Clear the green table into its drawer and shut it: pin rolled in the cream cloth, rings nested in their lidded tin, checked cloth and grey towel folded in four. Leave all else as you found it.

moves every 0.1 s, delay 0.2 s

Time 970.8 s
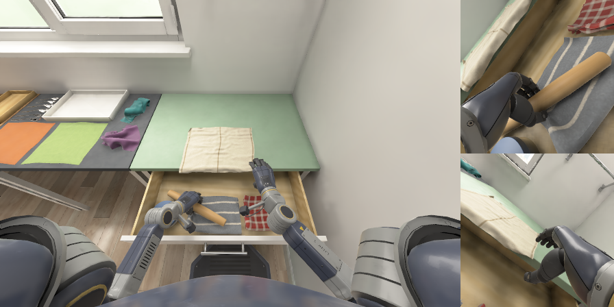C554 R526647329491582557486443581075t515502625i521592626m504592625r487592621l473594607e585620218 L460686306501600503450503413036t516480624i521428625m504429625r487429621l472431609e429621209 E500554

Lt501476494i499512497m501508498l500502500
hold
hold
L500496500
L500492500
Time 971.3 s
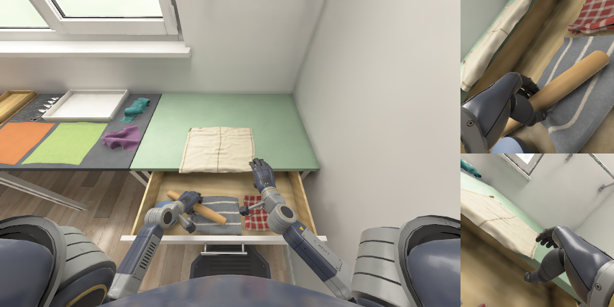C554 R526647329491582557486443581075t515502625i521592626m504592625r487592621l473594607e585620218 L460686306501600503450503413035t516479624i521428625m504429625r487429621l472433609e429621209 E500554

L500489500
L500489499
L500489499
L500490500
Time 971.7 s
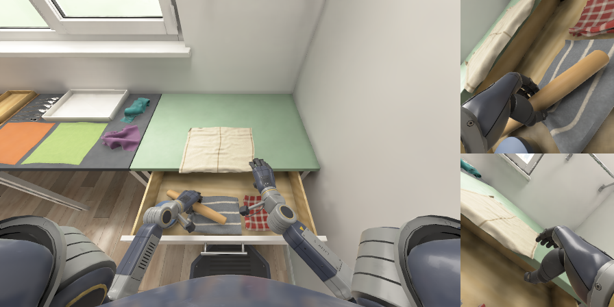C554 R526647329491582557486443581075t515502625i521592626m504592625r487592621l473594607e585620218 L460683306501600503450503413035t516479624i520428625m504429625r487429621l472433609e429621208 E500554

L500493500
hold
hold
hold
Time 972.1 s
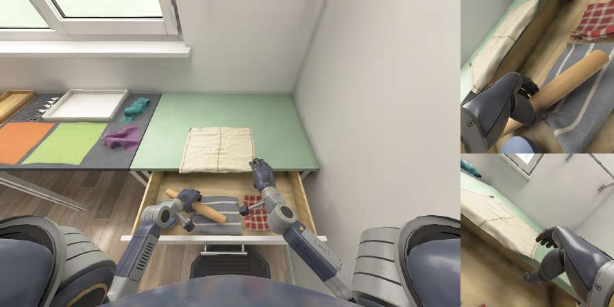C554 R526647329491582557486443581075t515502625i521592626m504592625r487592621l473594607e585620218 L459680306501600503450503413035t516479624i520428625m504429625r487429621l472433609e429620208 E500554

L500490500500499500500
L500481502500497500500
L500477503501496499500
L500477502501496499500
L500477501500497500500
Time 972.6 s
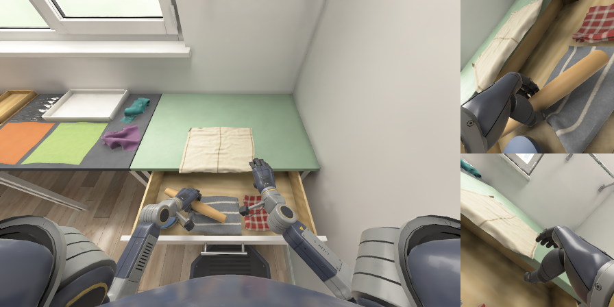C554 R526647329491582557486443581075t515502625i521592626m504592625r487592621l473594607e586620218 L459675307501600503453504412035t516479624i520428625m504429625r487429621l472433609e431621207 E500554

L500477502500497500500
L500477503500496500500
L500477504500496500500
L501477504501496500500
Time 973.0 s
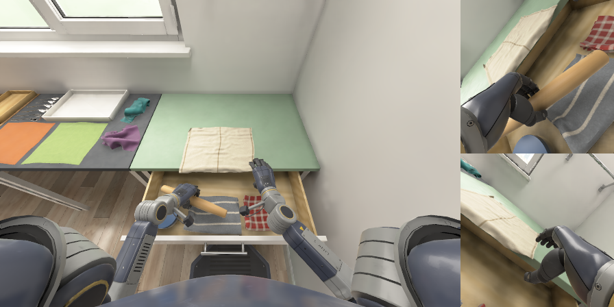C554 R526647329491582557486443581075t515502625i521592626m504592625r487592621l473594607e585620218 L459667308502600504457504410035t516479624i520428625m504429625r487429621l472433609e432621207 E500554

L501477505501495499500
L500477507500493499500
L500478509500492500500
L501478510501492500500
